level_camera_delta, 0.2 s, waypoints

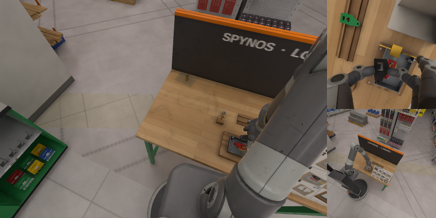R 468 791 314, 16 99 6, -11 8 -99, 30, tips 0 -28 158, 30 100 174, 0 25 160, -30 101 174. Base. Head 17 58. Camera 1735, 0 84 54, 100 0 0

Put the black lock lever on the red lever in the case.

R476532471491532504485t500503499i500500500m500495498r500500500
